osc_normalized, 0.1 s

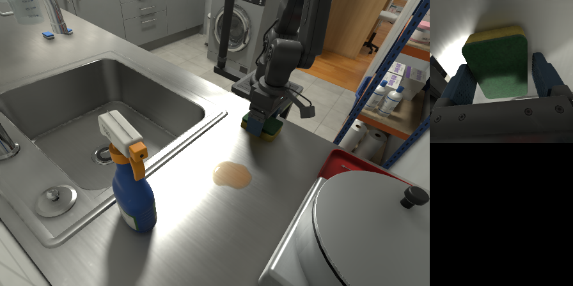R 220 89 938, 0 0 -100, 100 0 0, 80. Camera 709 251 1326, -61 -37 -70, -60 79 10

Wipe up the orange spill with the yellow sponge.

[0.000, -0.005, -0.001, 0.000, 0.000, 0.000, -0.70]
